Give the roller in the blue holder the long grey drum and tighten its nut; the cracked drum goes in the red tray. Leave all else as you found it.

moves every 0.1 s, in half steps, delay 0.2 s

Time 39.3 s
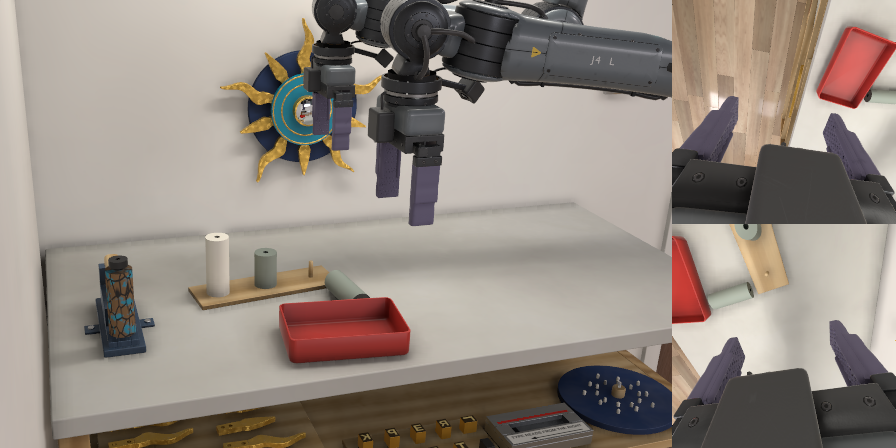C520 R505592593500600500468500595094e595545602 L527585488500600500468500595094e617540486

hold
R501494492498500502500 L501494494499500504500
R504486477497500507500 L503486481498500509500
R506476454496500513500 L508476464493500518500
R509464435495500517500 L511464449491500526500
R511450417492500522500 L514456443489500530500
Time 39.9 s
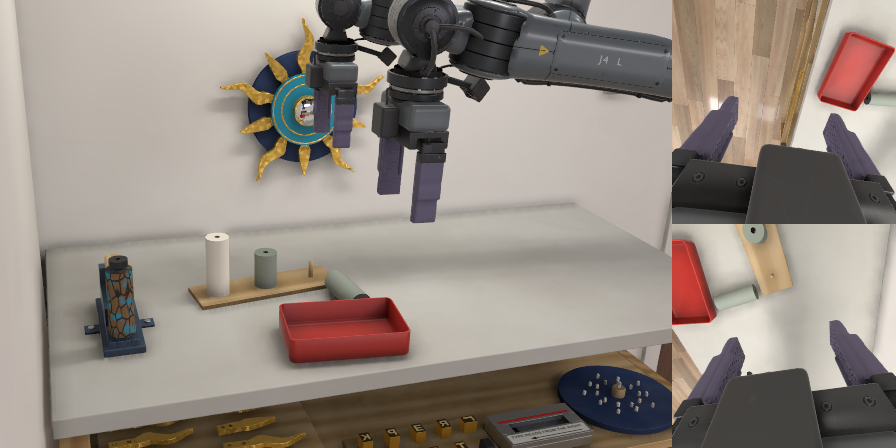C520 R505589588495600498468500595094e598546601 L528582484493600497468500595094e621541483

R513442402491500526500 L511454439489500530500
R513442402491500526500 L511460447491500526500
R512448412492500524500 L507472462493500520500
R508458433493500520500 L502484479496500511500
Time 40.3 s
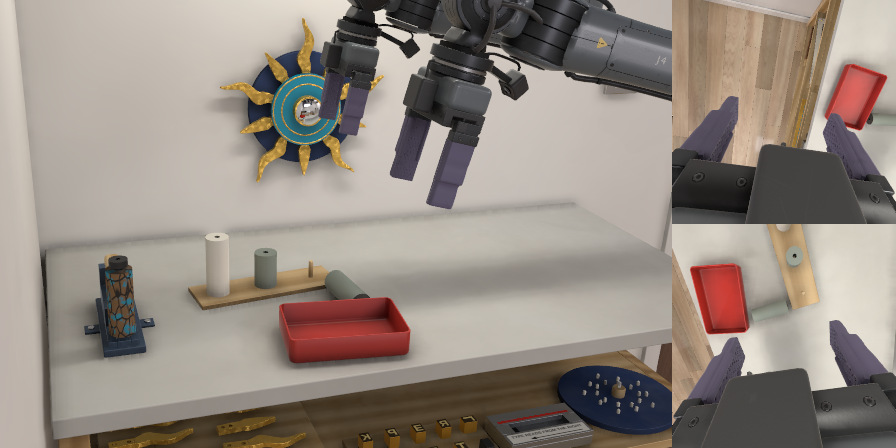C520 R508579570479597493468500595094e603546600 L530573472473596491468500595094e631544478

R505470452494498513500 L501494492499500504500
R503484473495498507500
R500494490498500502500
hold
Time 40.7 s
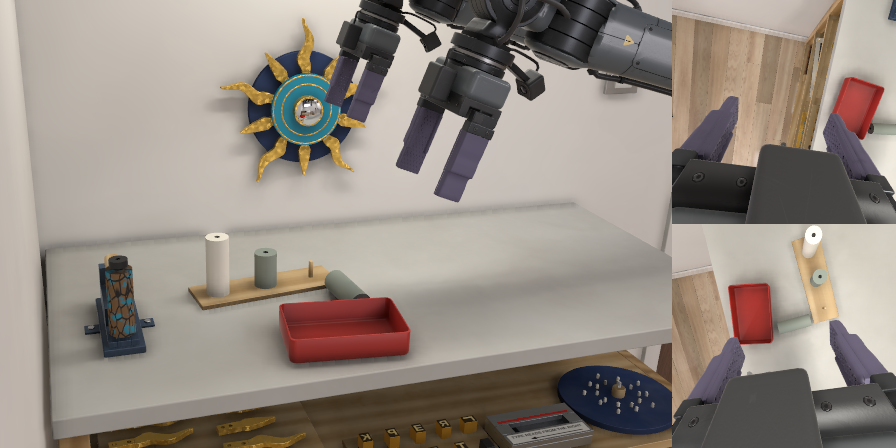C520 R509570557466594489468500595094e603546605 L531570469466593489468500595094e636545476

hold
hold
R500504500 L500504500
R500514500e502514500 L500512500e500512498
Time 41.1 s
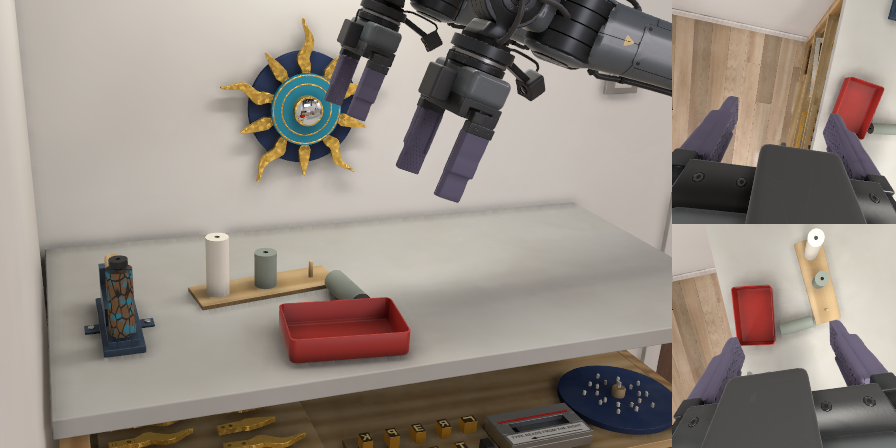C520 R509570556466593489468500595094e603546605 L531570469466593489468500595094e636545476

R500526500e500528500 L500526500e500528498
R500538502e500538500 L500538500e500538500
R500546500e502540502 L500546500e502540502
R500550500e504540501 L500548500e504542501
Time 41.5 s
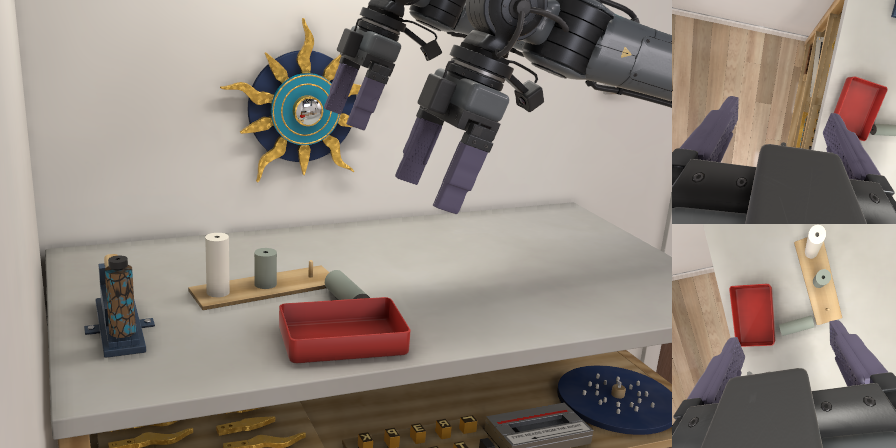C520 R509576556466593489468500595094e603551605 L531576469466593489468500595094e636550476

R502546500e502540500 L500546500e504540501
R500538500e500540500 L500540500e502540500
R500538500e500540500 L500538500e500540498
R500540500e500540500 L500538500e500540498
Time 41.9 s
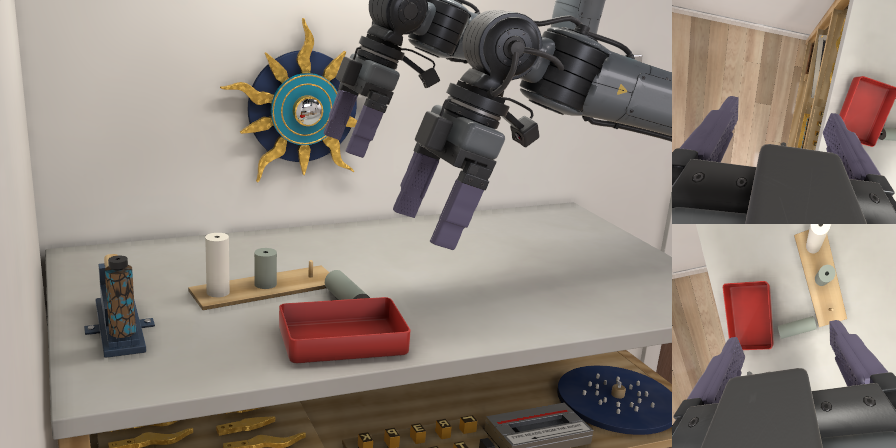C520 R510586556466593489468500595094e604560605 L531586469466593489468500595094e637559477

R500540500e500540500 L500540500e502540500
R500540500e500540500 L500540500e502540500
R500538500e500540500 L500540500e500540500
R500538500e500540500 L500538500e500540500
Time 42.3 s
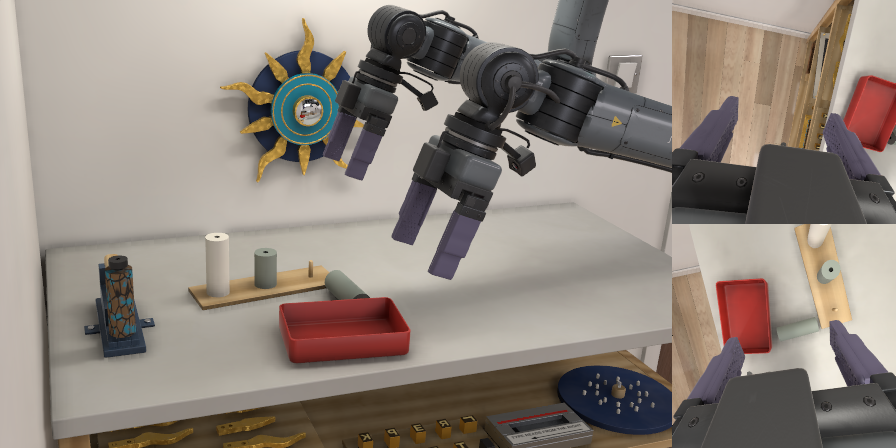C520 R509595556466593489468500595094e604569605 L531595469466593489468500595094e637568476

R500538500e500540500 L500538500e500540500
R500540500e500540500 L500538500e500540500
R500538500e500540500 L500538500e500540500
R500536500e498540500 L500536500e500540498
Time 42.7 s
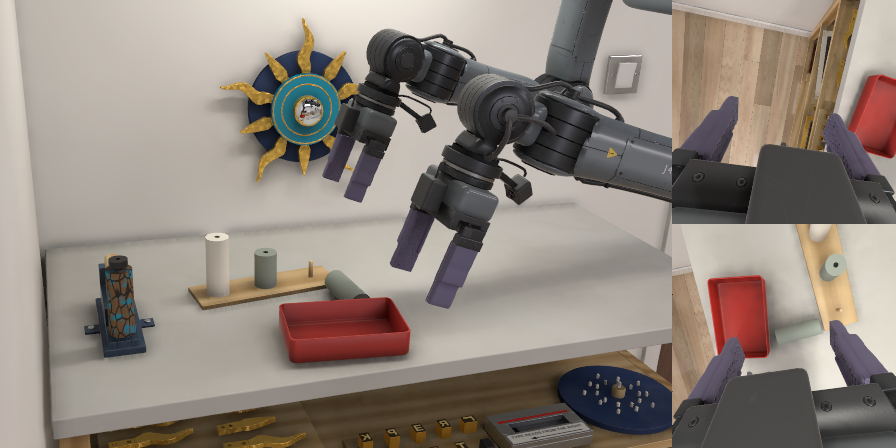C520 R509602556466593489468500595094e604576605 L531602469466593489468500595094e637574477

R500526500e496540499 L500528500e497540496
R500514500e496526499 L500514500e498526498
hold
hold
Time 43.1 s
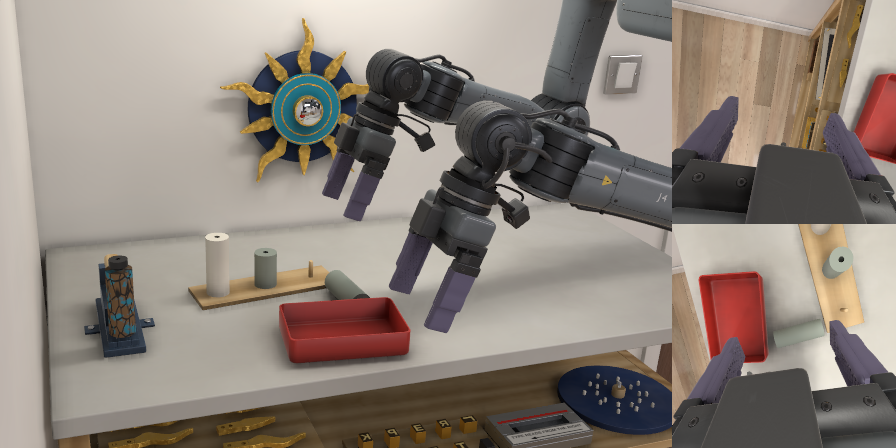C520 R510609556466593489468500595094e603586605 L531609469466593489468500595094e636584476

hold
hold
hold
B504500500
B514499500
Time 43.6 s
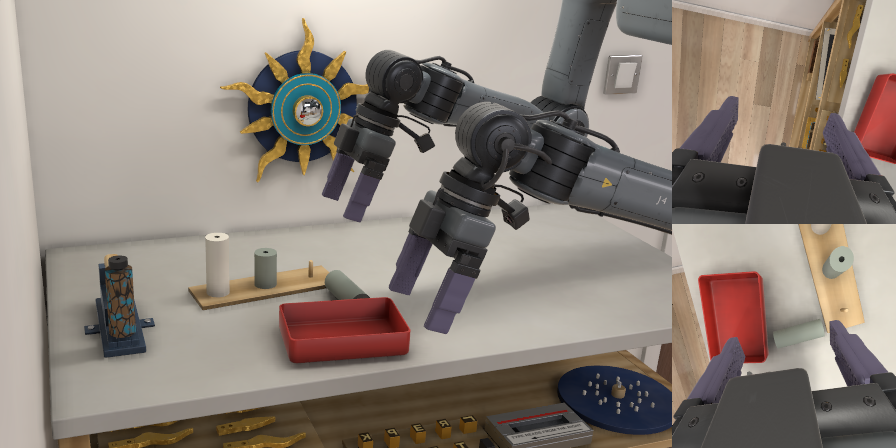C520 R510609556466593489468500595094e603586605 L531609469466593489468500595094e636584476

B528498500
B541498500
B552497500
B558496501
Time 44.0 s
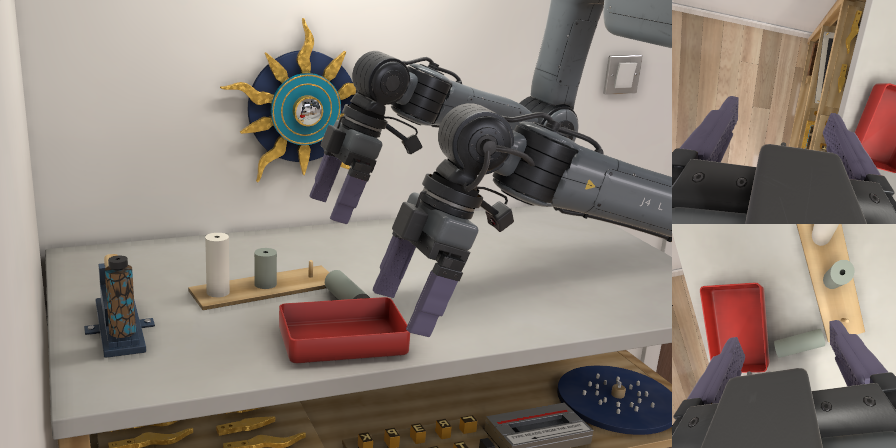C520 R499609554466593489468500595094e592586602 L521609466466593489468500595094e626584473

B559496501
B555497500
B548498500
B537498500
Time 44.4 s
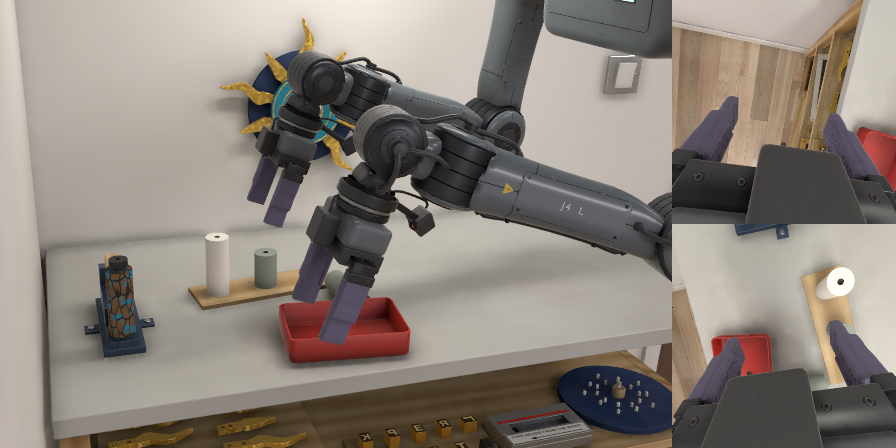C520 R477609547466593489468500595094e574586597 L499609460466593489468500595094e607584468

B523498500
B509499500
R507504503
hold
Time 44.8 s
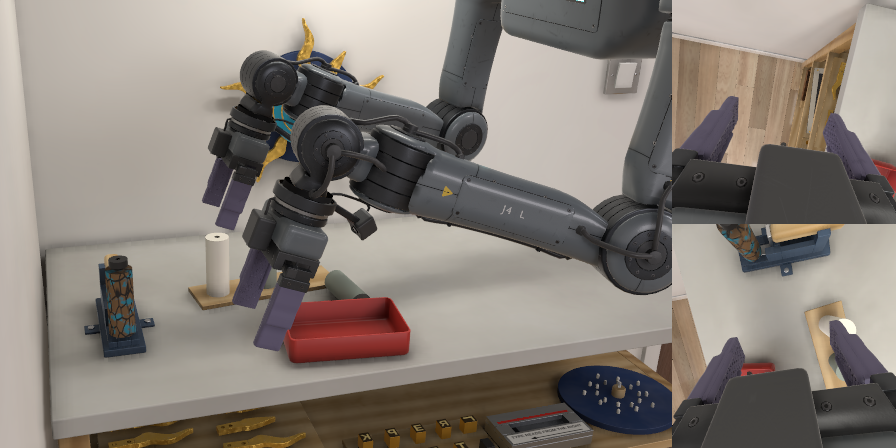C520 R463609543466593489468500595094e557586593 L484609456466593489468500595094e591584464

hold
hold
hold
hold
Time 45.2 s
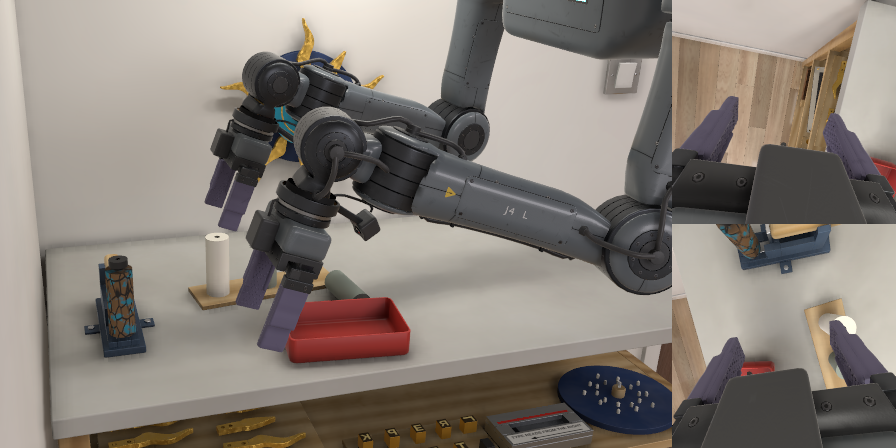C520 R464609544466593489468500595094e557586593 L486609456466593489468500595094e591584464

R493500495500510498460
R484498489497522496460
R474496482495534495460
R467496476492548491500
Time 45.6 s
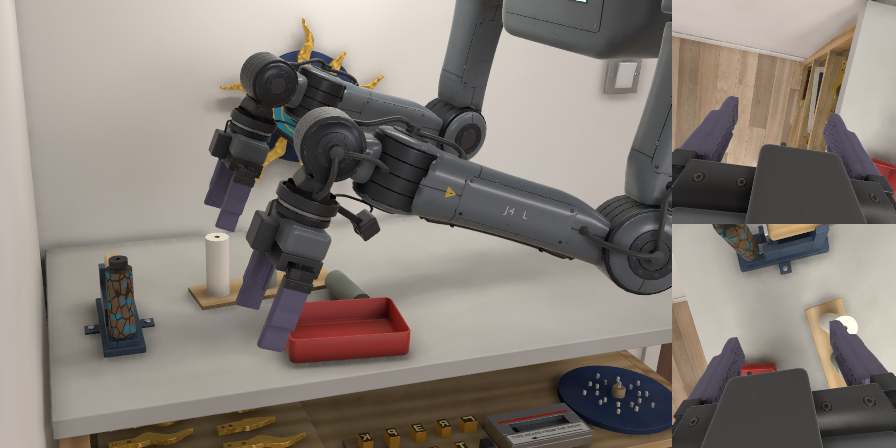C520 R462609542466594490476501597094e554585593 L486609456466593489468500595094e591584464

R458494469492560489463
R452492462490568488500
R452494462490572488500
R455494464490572488500
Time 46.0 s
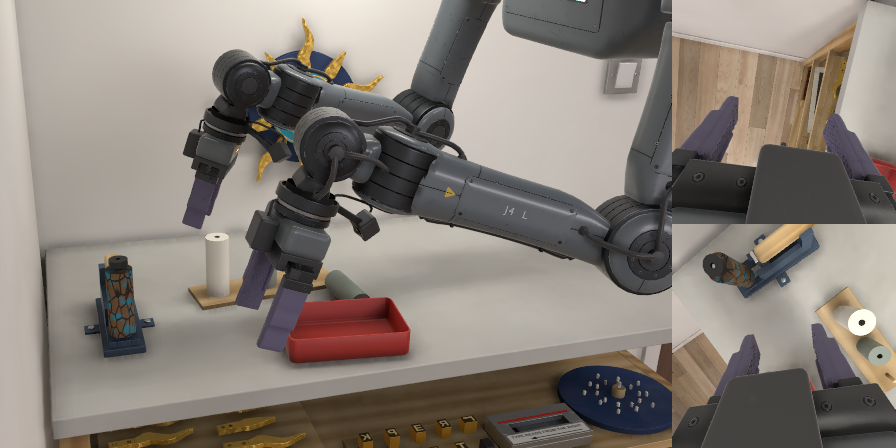C520 R453608536471596498519508598054e537581589 L486609456466593489468500595094e591584464

R460494469490572488500
R464494470490574488500
R466496470490574488500
R466496468490572488500
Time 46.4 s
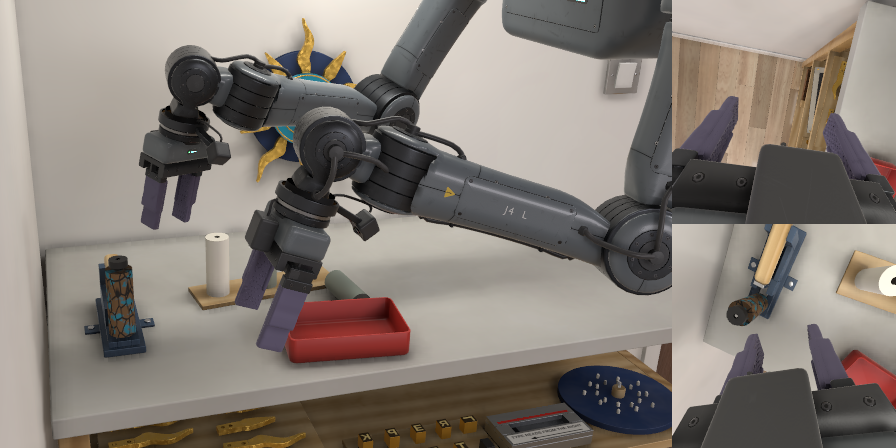C520 R444607529482598504569510572050e523573579 L486609456466593489468500595094e591584464

R464494468490572488500
R464494468492570487500
R466494470492562489500
R473496474492554491500
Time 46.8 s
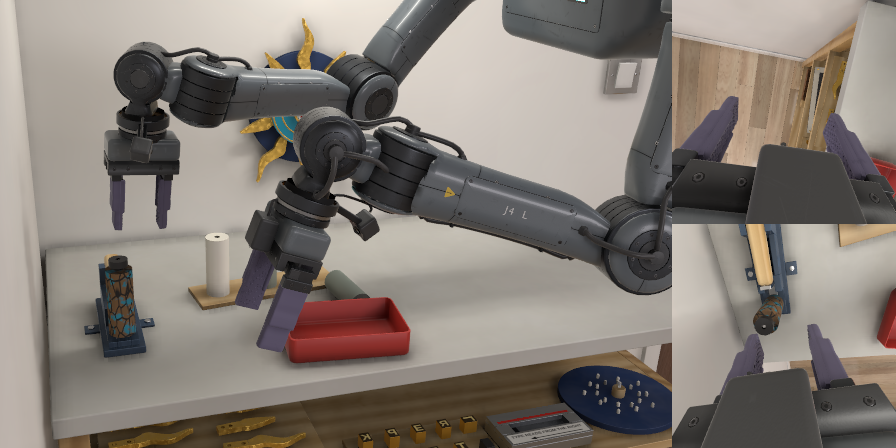C520 R437606523492600504595506530050e516565568 L486609456466593489468500595094e591584464

R480498481495540495500
R488498488497526496500
R495500493498512498500
R498500498500504500500
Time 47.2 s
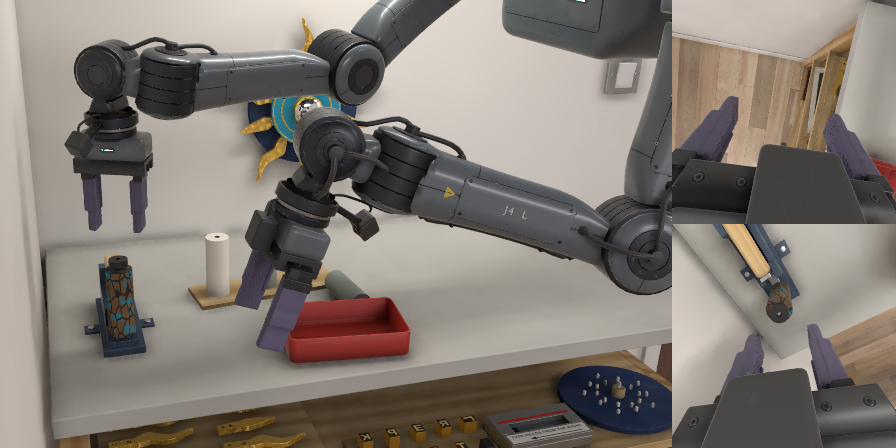C520 R432605517500600500600500492050e509553556 L486609456466593489468500595094e591584464

hold
hold
R499512506500500500490
R498526511
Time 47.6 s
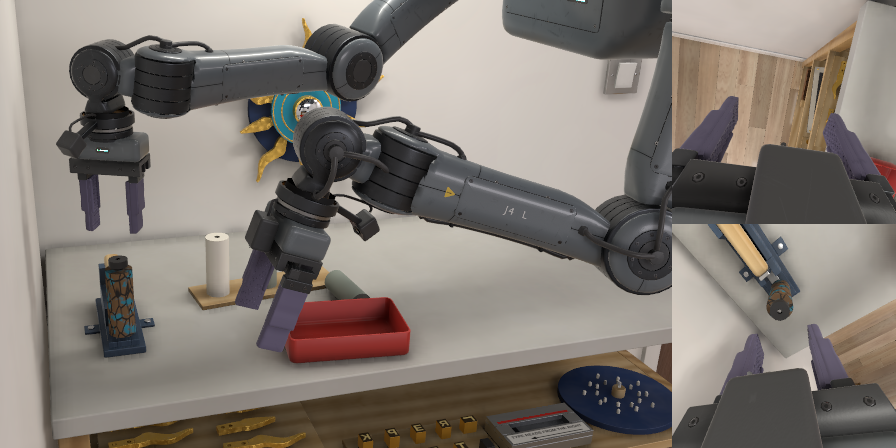C520 R431605517500600500600500490050e508552555 L486609456466593489468500595094e591584464

R498540513
R498544513
R500542510
R499536506
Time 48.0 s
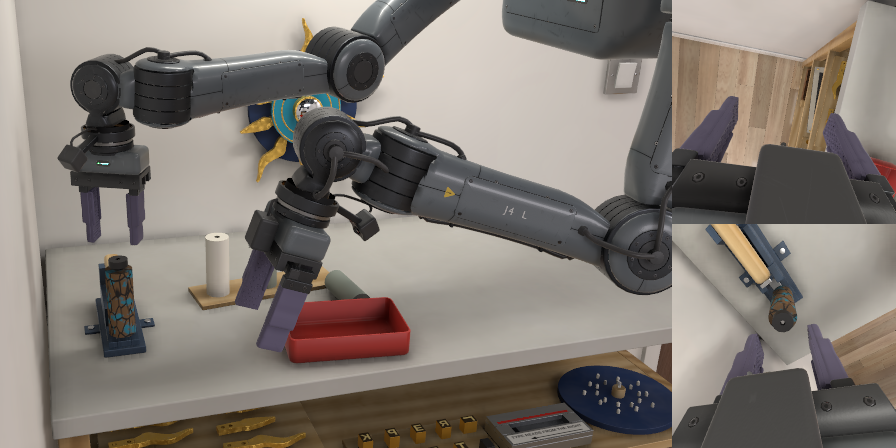C520 R431613520500600500599500490040e509553555 L486609456466593489468500595094e591584464

R498532502
R498526500
R500514500
R500504500
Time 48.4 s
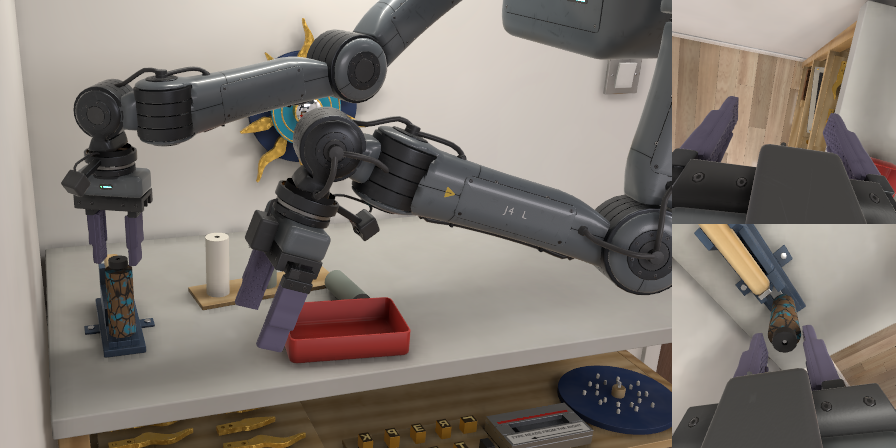C520 R431620521500600500599500490040e510553554 L486609456466593489468500595094e591584464

hold
R500500500500500500470
hold
R500500500
hold
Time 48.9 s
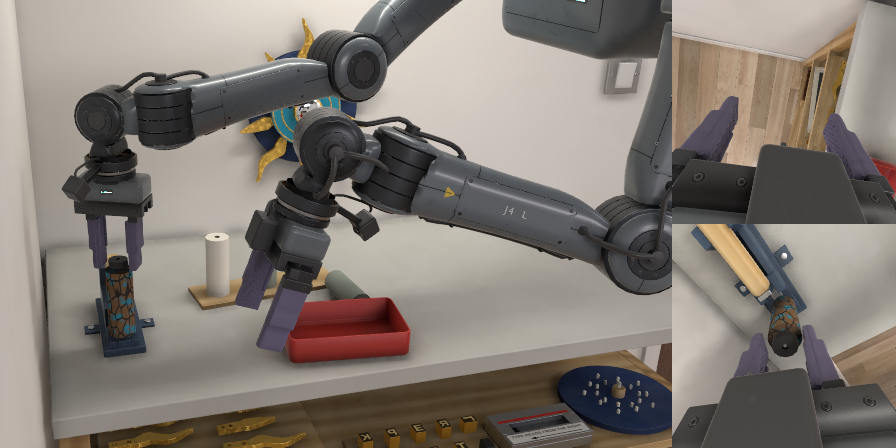C520 R431621521500600500600500490040e510553554 L486609456466593489468500595094e591584464

hold
hold
hold
hold
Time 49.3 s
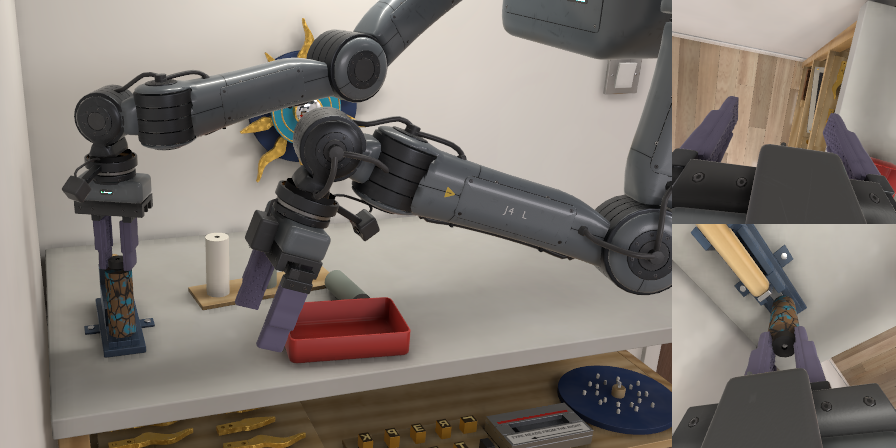C520 R431621521500600500600500490024e510553554 L486609456466593489468500595094e591584464

R500500500500456500500
R500500500500414500500
R498500500498392500500
R498500500498384500500
R500500500500384500500
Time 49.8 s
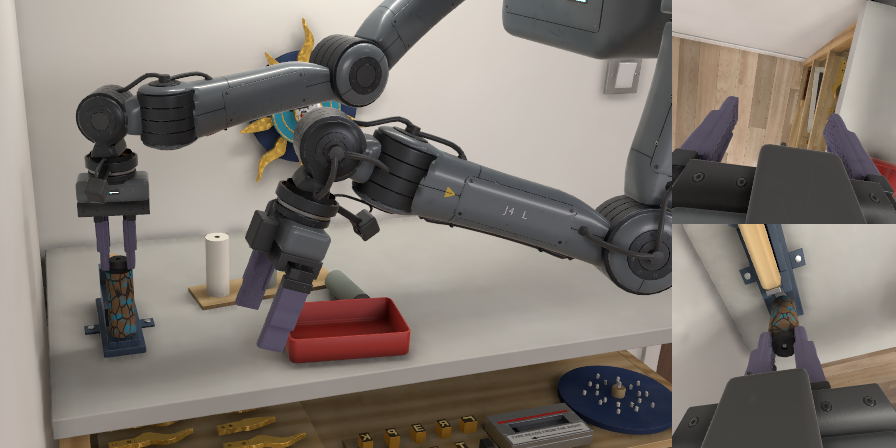C520 R431621520500600500591500541024e511556557 L486609456466593489468500595094e591584464

R500500500500384500500
R500500500500384500500
R500500500500386500500
R500500502500386500500
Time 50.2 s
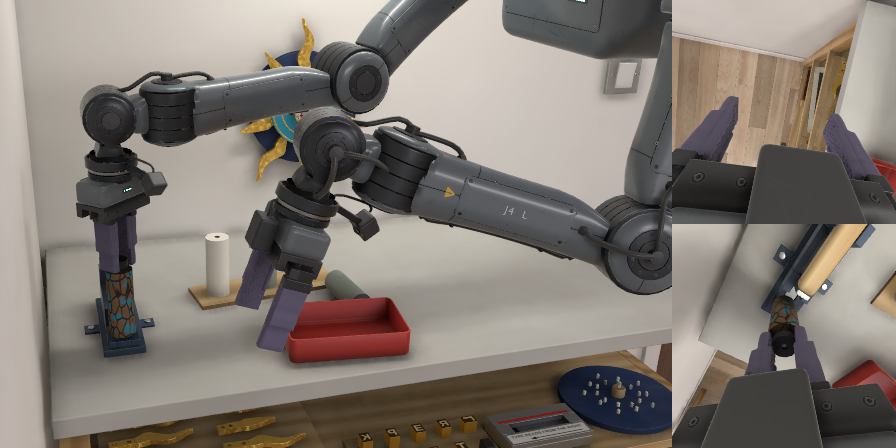C520 R431621520500600500525500597024e511559561 L486609456466593489468500595094e591584464

R498500502500384500500
R498500500500384500500
R500500500500386500500
R500498500500386500500e471472509
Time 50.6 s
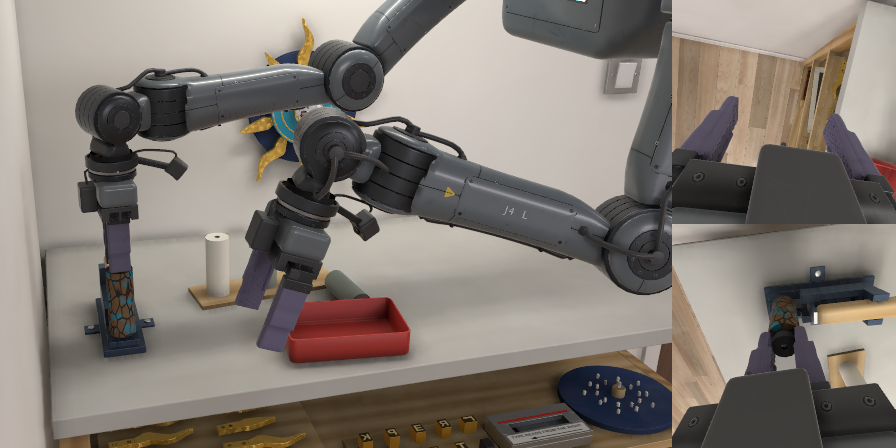C520 R431621520500600500451500587024e510558564 L486609456466593489468500595094e591584464

R500498500500384500500
R498498500500384500500
R500498500500386500500
R500498500500386500500
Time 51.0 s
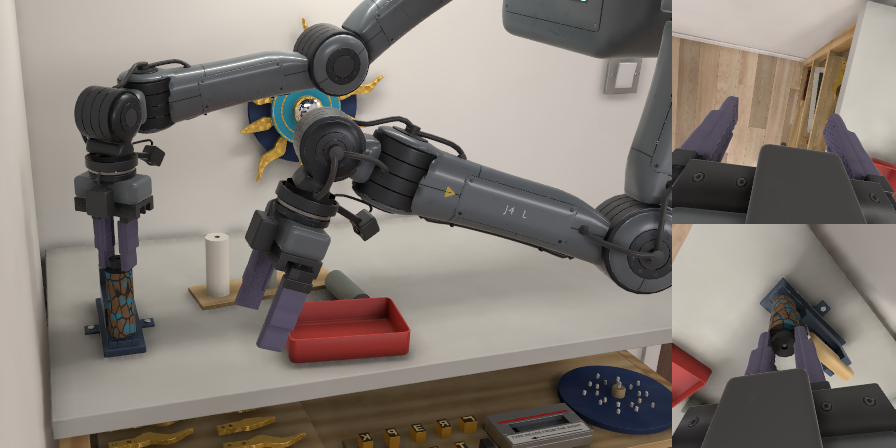C520 R431621520500600500400500507024e502551566 L486609456466593489468500595094e591584464

R498498500500386500500
R498498500500390500500
R500498502500404500511
R500500502500442500500
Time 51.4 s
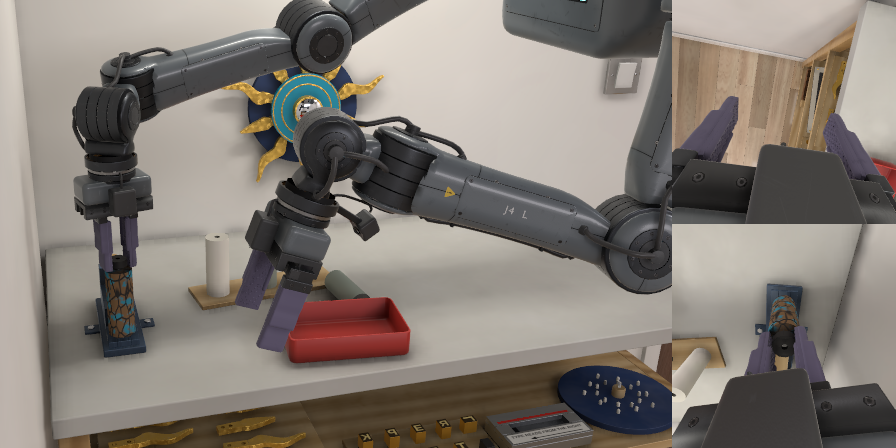C520 R431621520500600500430500429024e496542566 L486609456466593489468500595094e591584464

R498500500500480500500
hold
hold
hold
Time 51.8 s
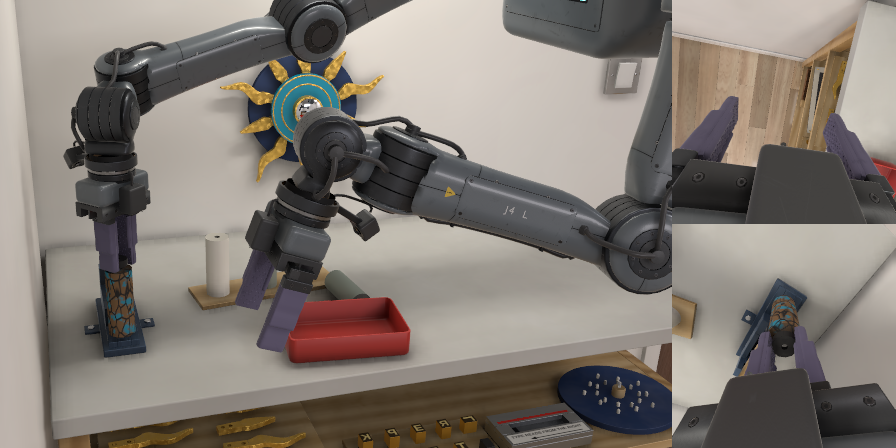C520 R431621520500600500451500413029e495539566 L486609456466593489468500595094e591584464

R502500500500508500500
R502500500500542500500
R500500500500580500500e515530505
R500500500500604500500
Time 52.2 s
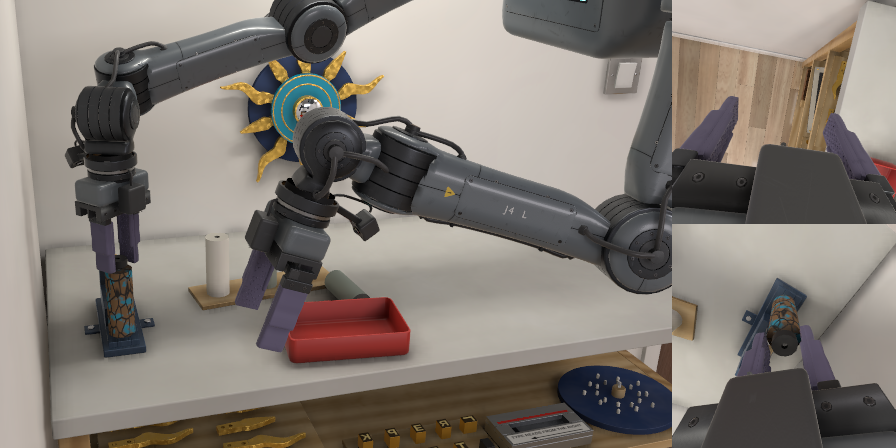C520 R431621521500600500439500421035e496541566 L486609456466593489468500595094e591584464

R500500500500614500500
R500500500500616500500
R500500498500616500500
R500502500502614500500
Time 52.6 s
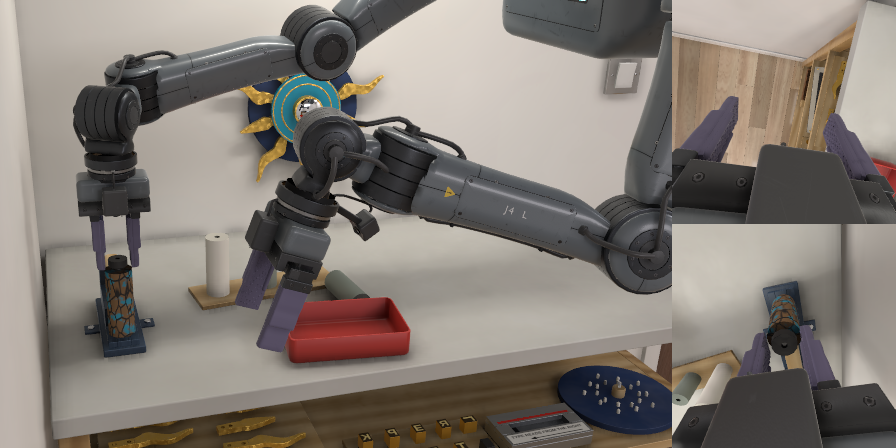C520 R430620521500600500402500481035e499547567 L486609456466593489468500595094e591584464

R500500500502614500500
R500500500500616500500
R500500500500616502500
R500500500500614502500
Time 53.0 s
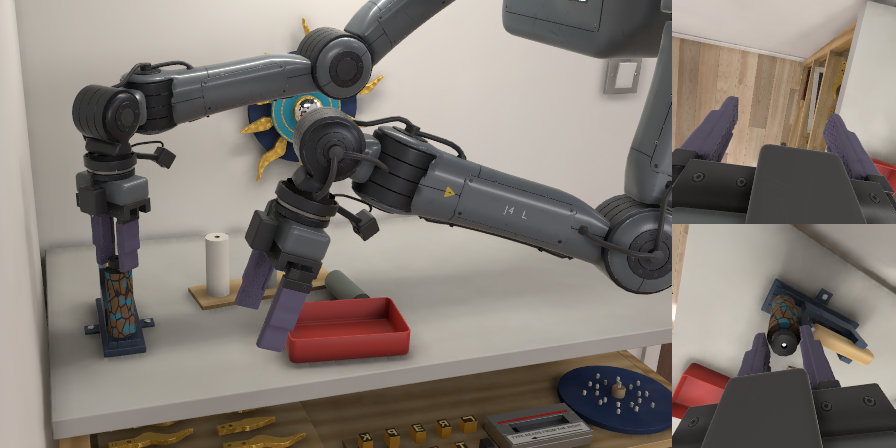C520 R431620520501600500423501563035e505554565 L486609456466593489468500595094e591584464

R500500498500614500500
R500502500500614500500
R500500500500614500500
R500500500500616500500
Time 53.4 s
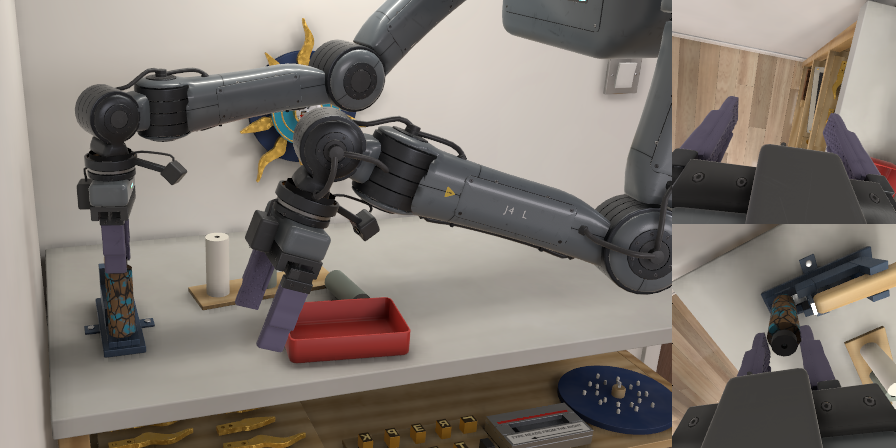C520 R431621521500600500511500599035e511558562 L486609456466593489468500595094e591584464

R500500500502616500500
R500500500502614500500
R500500498500614502500
R500500500500610502500
